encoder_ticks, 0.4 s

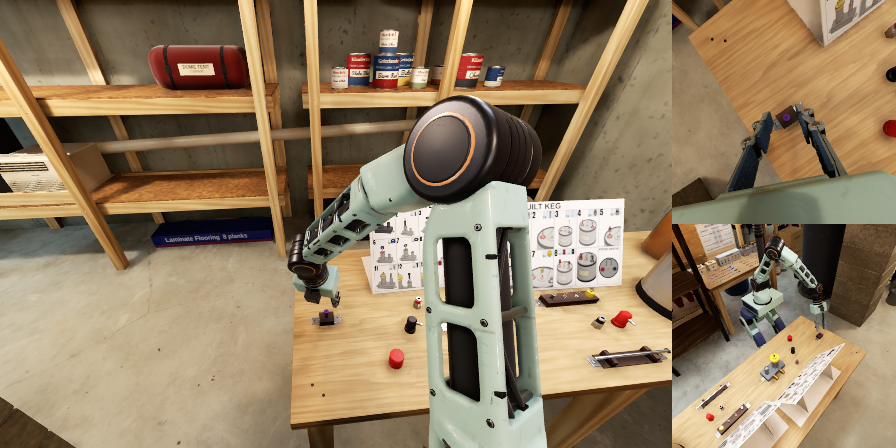R joints 10 31 38 120 -69 36 -81, 520 116 98, 37 -13 -92, -33 -94 0, 42. Torso joints 301. Base. Camera 8 128 697, 83 -7 -56, -8 -100 0
2160,2404,2477,3409,1259,2458,1127,42,301,0,0,2048

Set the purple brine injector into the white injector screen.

2155,2409,2471,3411,1248,2454,1138,43,301,0,0,2048
